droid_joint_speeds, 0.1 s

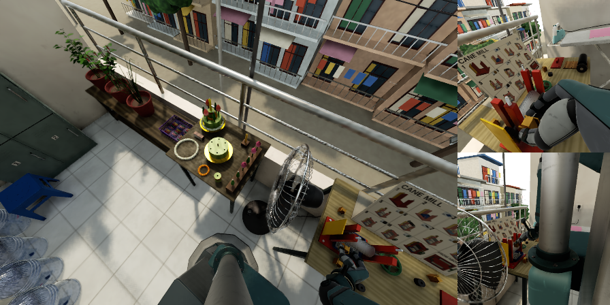R joints -58 44 132 -51 72, 303 461 178, -20 76 -62, 98 14 -14, 20, tips 15 28 124, 21 63 126, 4 64 125. Torso joints 753. Base. Head 125 61. Camera -98 227 895, -28 40 -87, 82 57 0

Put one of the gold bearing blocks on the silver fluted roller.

[-0.05, -0.52, -0.12, 0.65, 0.01, 0.94, 0.000, 0.000, 0.000, 0.000, 0.000, 0.000, 0.000, 0.000, 0.000, -0.001, 0.000, 0.000, 0.00, 0.00, 0.00]
